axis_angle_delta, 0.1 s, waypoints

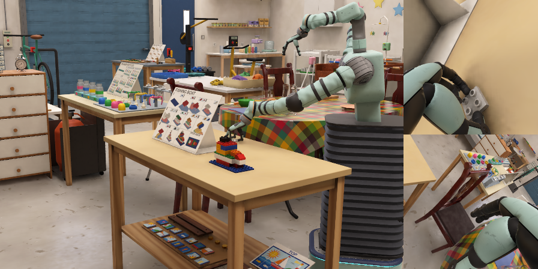R 371 -312 434, 0 0 -100, 91 -42 0, 81, tips 13 -10 103, 18 89 104, 3 90 105. L 634 67 -3, 0 0 -100, -96 -26 0, 17, tips 13 -17 90, 14 -57 91, 5 -37 56. Base. Camera 290 2505 563, 20 -96 -21, -98 -21 0

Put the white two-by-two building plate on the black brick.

right position: 0.1 0.0 0.0; rotation: 0.76 0.00 0.65 0.2; thumb: 0.0 0.0 0.0; index: 0.0 0.0 0.0
left position: 0.0 0.1 0.3; rotation: 0.59 0.74 0.32 0.2; gripper: 1.4; thumb: 0.0 -0.2 0.0; index: 0.0 0.3 0.0; middle: 0.0 0.0 -0.1
base: 0.0 0.0 0.0
